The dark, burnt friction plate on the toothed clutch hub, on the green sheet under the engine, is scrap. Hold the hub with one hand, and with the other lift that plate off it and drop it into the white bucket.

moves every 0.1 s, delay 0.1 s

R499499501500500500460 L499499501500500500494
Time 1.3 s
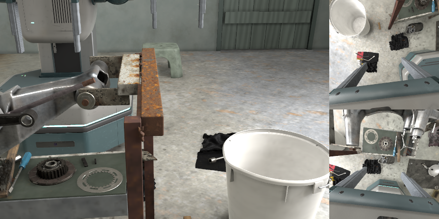C522 R429551466500600500400500496128e346496480 L512545516499600499400499495128e564498579

R500503498500501500460 L495504497499501500500
R501510493500502500467 L489511490497502500500
R502521486500503500500 L480522481494503499500e498500483
R502531480500504500500 L471532472491504499500e496498475
R503537475500505500500 L463539467489506500500
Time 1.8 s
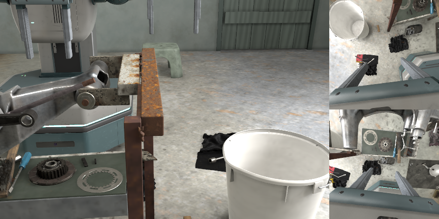C522 R429556462500600500400500498084e347498480 L507550512500600495400500498122e564498577

R503540473499506499500 L459541464488507500500
R503540472499507499500 L457540463487507501500
R502540472499507500500 L456539463486507501500
R503540472500506500500 L455539463486507501500
R502540472499506500500 L455538463485508502500e481495451
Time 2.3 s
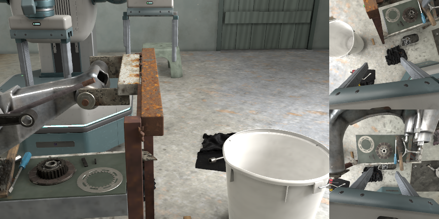C522 R431574450500600501400500508084e350509478 L490568496499598478400501507122e560494561

R502541472499506499500 L454537462485509502500e479501448
R502541473499506499500 L454536461484509503500e479508449
R502541474499506500500 L453535461483509503500
R501542476499506500500 L453534460482509504500
R502539479499505500500e519521505 L453533458482510505500
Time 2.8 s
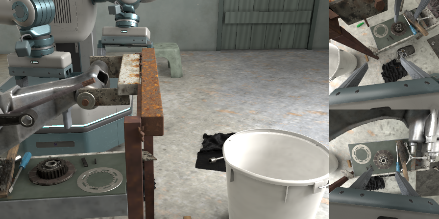C522 R431592438500600501401500517084e356520479 L470584480493590457402501519122e551494538

R501535483499504500500 L453532456481510505500
R501528490 L455530454480510506500
R500521494 L455528452480510506500
R500513498 L462523456482510506500
L469518463484508506500e492554492
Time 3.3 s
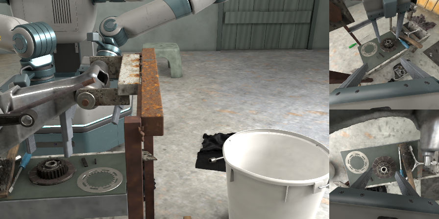C522 R432606432500600500402500521084e363528481 L450598460478575437406500533122e541512521

L476512472488506505500e502566508
L483509479490504504500e505575519
R499499500 L487506483492504503500e504577526
L491505484492503503500e500575529
L491505483493503503500e495575531
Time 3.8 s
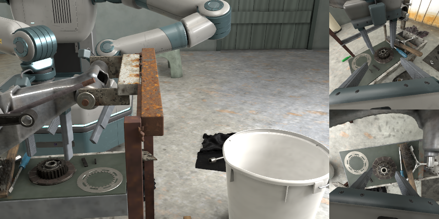C522 R432607432500600500402500521084e363529481 L440603450468563429409500541122e540539522

L491505483493502503500e490572530
L491505483493502503500e485568529
L491505483492502503500e482561527
L491505483493503503500e480553524
L493504485494502503500e482541519
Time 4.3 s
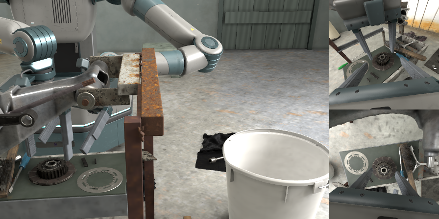C522 R432607432500600500402500521084e363529481 L437606442463554425410500545122e535568534

L495502491496501502500e488526512
L498500496497500501500
hold
hold
hold
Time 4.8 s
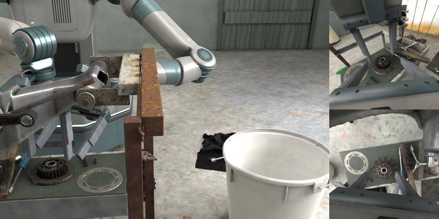C522 R432607432500600500402500521084e363529481 L435607439460550423411500546122e531579539

hold
hold
R499498501 L499498501
hold
hold
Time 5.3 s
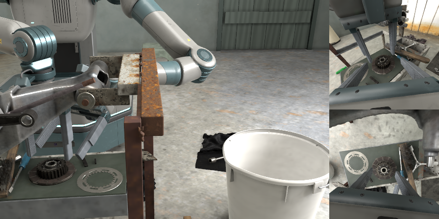C522 R432607432500600500402500521084e363529481 L435607439460550423411500546122e531579539

hold
R500505500 L496505493
R500511499 L492512485
R500515499 L490517480e482513491
R499514500 L490517480e481515493
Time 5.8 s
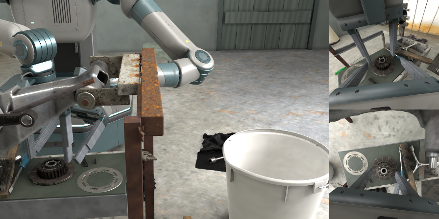C522 R432609432500600500402500521084e363530481 L434610436460550423411500546122e529580538

R499510501 L492514484e483513495
R499506501 L493510488e487509496
L495505493e492505497
L498504498
R500500500
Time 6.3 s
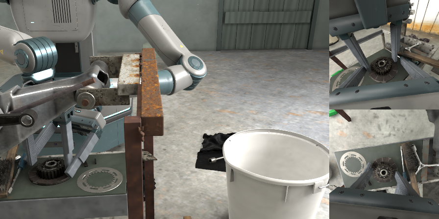C522 R432613432500600500402500521084e364533481 L431614430460549423411501546122e522585536

hold
hold
R500499500500500500477
hold
hold
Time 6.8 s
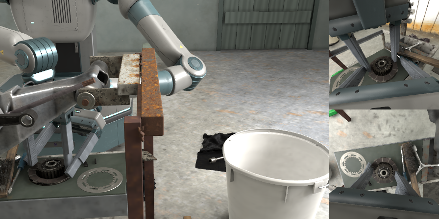C522 R432613432500600500402500521068e364533482 L431614430461549422411501546122e522585536

hold
hold
L499503501502500501478
R499499501500500500490
L499503501
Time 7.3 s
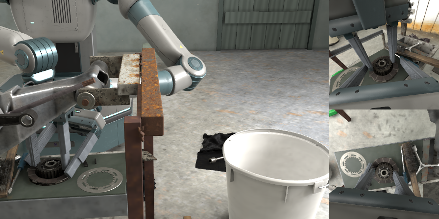C522 R432613432500600500402500521067e364533482 L431614430461549422411501546107e522585536

hold
hold
L499501502
L499498502
L499497502
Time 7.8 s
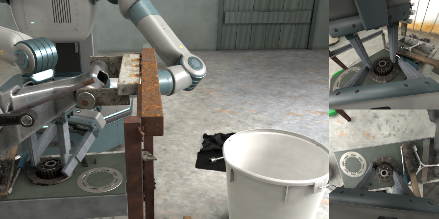C522 R432613432500600500402500521067e364533482 L431614430461549422411501546103e522585535

R500499500500501500510 L499496502
R500499500500501500509 L498496502
L496496503500501500500
hold
R501498500
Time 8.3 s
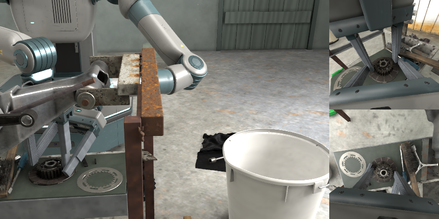C522 R431613432500600500402500522075e363533481 L431614430461550423411500545102e523584535

R501494500
R502491500
R502491500
R503493499499500499460
R503495499499500499460
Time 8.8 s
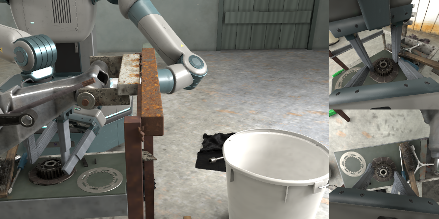C522 R431612432499600501402499522075e363532481 L431613430461550423411501545101e523584535

R501499500500500499460 L498500501
R499504501500500499480
R499506501 L500498500
L500494501
L500489501
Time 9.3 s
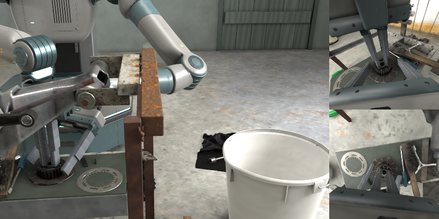C522 R432613432500600500402500522016e363532481 L431613430460550423411500546100e523584535

L500482500
L500476500
L500474500
L500475500
L500483500
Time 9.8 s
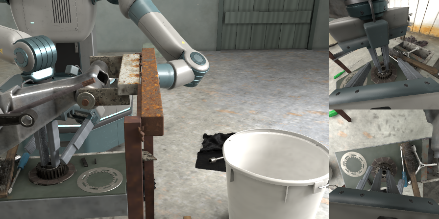C522 R432613432500600500402500522016e363532481 L431605430460550423411500546100e524580533

hold
hold
hold
R500497500 L504505499500499500524
R500495500500500500540 L508511499
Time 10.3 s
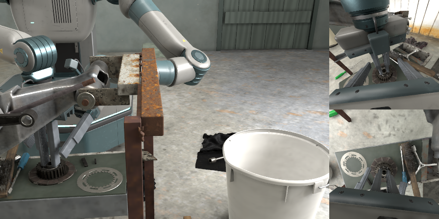C522 R432613432500600500402500522016e363532481 L431602430460550423411500546101e525579531

R500493500500500500540 L507519499
R500494500500500500540 L504522500
R499496500500500500530 L501523500
L500519500
L499514501
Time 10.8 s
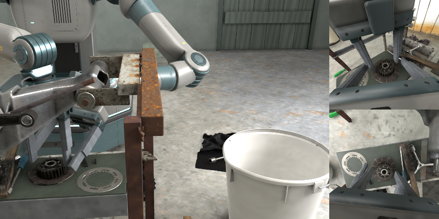C522 R432611432500600500402500522078e364532481 L433611430461550423411500545124e525581534

R500500501 L499509500
R500504501 L499505501
R500508501 L500503500
hold
R499503500500500500483
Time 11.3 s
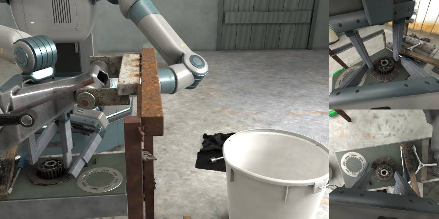C522 R432613432500600500402500522078e364532481 L433614430461550423411500545124e524583535

L499499501
L498499502
L498499502500500500476
hold
R499500501499500500490
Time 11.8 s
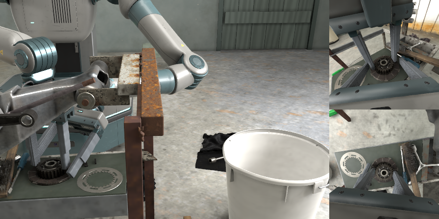C522 R432613432500600500402500522067e364533482 L432614430461550423411500545114e523584536

hold
hold
hold
L500500500499500500510
L499501499499500500507
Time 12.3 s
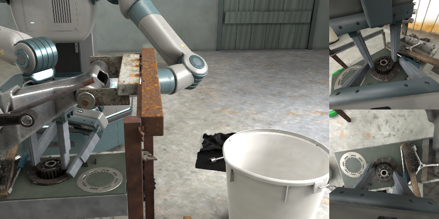C522 R432613432500600499402500522067e364533482 L432614430461550423411500545113e523584536

L499502500
hold
L500499500
hold
L500499500500500500480
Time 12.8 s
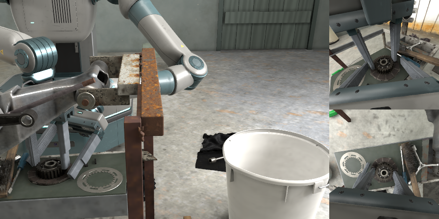C522 R432613432500600500402500522067e363533481 L432615430461550423411500545120e523584536

L500499500
hold
hold
hold
L500495500
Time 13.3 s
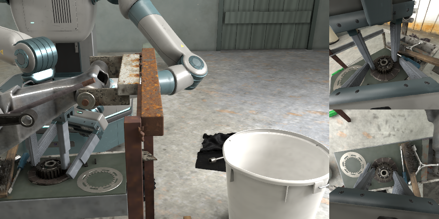C522 R432613432500600499402500522067e363533482 L432615430461550423411500545114e523584536

L500491500
L500490500
R500499500500500500510 L499491501
R500499500500500500509 L499495501
hold
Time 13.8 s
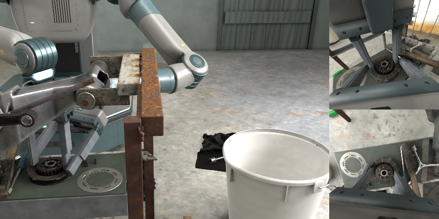C522 R432613432500600500402500522077e363533482 L432612430461550423411500545114e524583535

R500499501 L500498500
R500498501
R500494501
R499490500
R499490500
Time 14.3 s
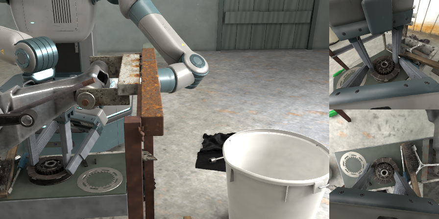C522 R432613432500600500402500522076e364533482 L432612430461550423411500545114e524583535

R499494500500500499460
R500498500500500499460
R500501500500500500460
R500504501500500500472
R500505501
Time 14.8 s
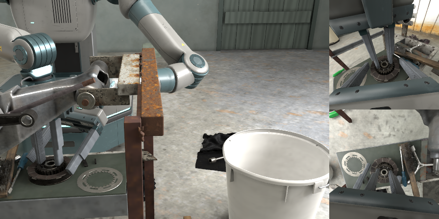C522 R432611432500600500402500522021e363532481 L432612430461550423411500545114e524583535

R499504501 L499495501
L499489501
L500481500
L500476500
L500473500
